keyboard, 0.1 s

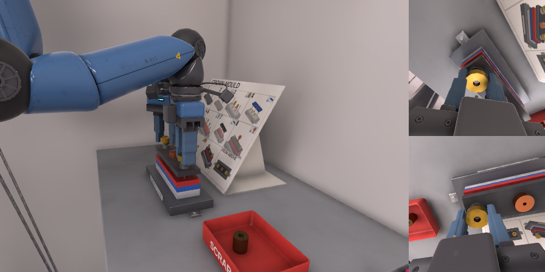R -36 185 529, 0 100 0, -37 0 93, 34. L -98 186 671, 0 100 0, 91 0 -41, 33. Base. Camera 1159, 1 26 97, 100 -3 0

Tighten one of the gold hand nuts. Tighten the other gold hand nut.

R> e11 x9 L> e11 x8
